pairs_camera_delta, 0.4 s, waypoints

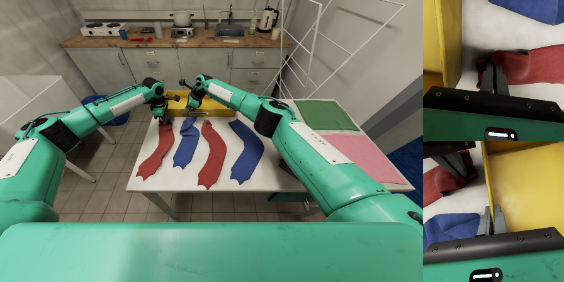R -150 -165 797, -57 51 65, 0 -79 62, 5. L -253 -104 778, 0 62 78, 0 78 -62, 4. Base. Head 0 52. Camera 1425, 0 -62 -79

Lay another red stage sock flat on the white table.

R: position x=+0 y=+0 z=+0 rotation rx=+0.4 ry=+0.0 rz=+0.0 grip=-5 | L: position x=+0 y=-1 z=+3 rotation rx=+0.0 ry=+0.0 rz=+0.0 grip=+36 | base forward=+0 left=+0 turn_left=+0.0 | head pan=+0.1 tilt=+0.0
